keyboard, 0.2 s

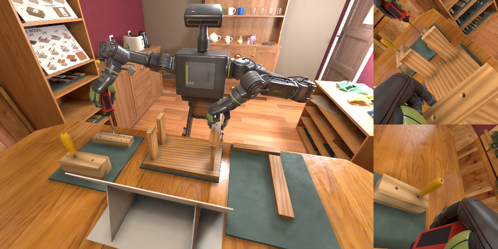R -365 372 727, -14 99 9, -61 -2 -79, 36, tips 16 21 124, 21 72 125, 4 71 125, -12 71 121, -27 86 110. L 120 419 614, -2 100 -7, 97 0 -24, 19, tips 16 -23 124, 15 -69 125, 7 -45 63, -10 -43 56, -22 -42 51. Base. Camera 1397, 0 56 83, 100 0 0

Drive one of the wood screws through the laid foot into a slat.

R> x15 L> f2 w1 x15
